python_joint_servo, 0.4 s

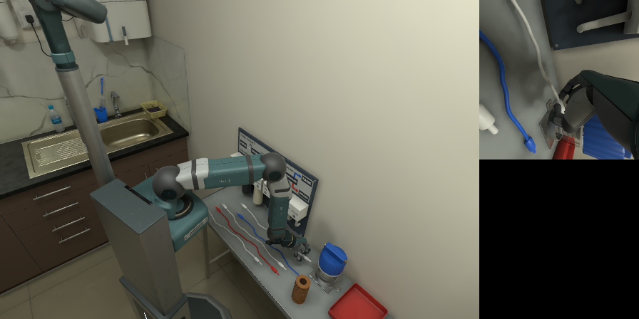R joints 46 77 101 -46 -51, 428 -400 849, -9 -57 -81, 99 -12 -3, 2, tips 18 34 106, 19 58 107, 6 43 68. Torso joints 859. Base. Camera -344 -571 1933, 65 47 -59, 60 -80 3
arm.servo_j([0.795, 1.342, 1.757, -0.798, -0.896])
arm.gripper.move(0.002)
arm.move_thumb(0.018, 0.034, 0.106)
arm.move_index(0.019, 0.058, 0.107)
arm.move_middle(0.006, 0.043, 0.068)
torso.move(0.859)
base.move(0.000, 0.000, 0.000)

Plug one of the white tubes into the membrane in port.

arm.servo_j([0.761, 1.027, 2.031, -0.428, -1.160])
arm.gripper.move(0.000)
arm.move_thumb(0.018, 0.041, 0.102)
arm.move_index(0.020, 0.051, 0.103)
arm.move_middle(0.006, 0.043, 0.064)
